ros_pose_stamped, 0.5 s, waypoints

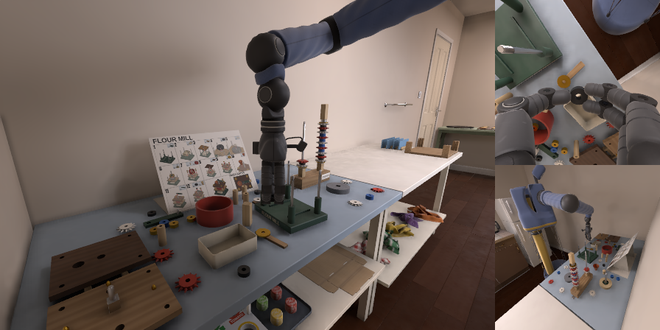R 436 -521 138, 0 0 -100, 27 96 0, 19, tips 0 -22 158, 15 20 160, -15 19 160. Base. Camera 608 9 376, -19 -95 -25, -98 20 -1
pose: {position: {x: 0.4356, y: -0.5213, z: 0.1380}, orientation: {x: 0.135, y: 0.991, z: 0.002, w: 0.001}}
gripper: {position: 0.0189}
thumb: {thumb_x: 0.0000, thumb_y: -0.0219, thumb_z: 0.1580}
index: {index_x: 0.0152, index_y: 0.0197, index_z: 0.1596}
middle: {middle_x: -0.0152, middle_y: 0.0194, middle_z: 0.1596}
base: {forward: 0.0000, left: 0.0000, turn_left: 0.000}

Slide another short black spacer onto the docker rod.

pose: {position: {x: 0.3387, y: -0.6759, z: 0.2382}, orientation: {x: 0.335, y: 0.942, z: 0.003, w: -0.001}}
gripper: {position: 0.0042}
thumb: {thumb_x: 0.0000, thumb_y: -0.0195, thumb_z: 0.1572}
index: {index_x: 0.0152, index_y: 0.0183, index_z: 0.1590}
middle: {middle_x: -0.0152, middle_y: 0.0168, middle_z: 0.1587}
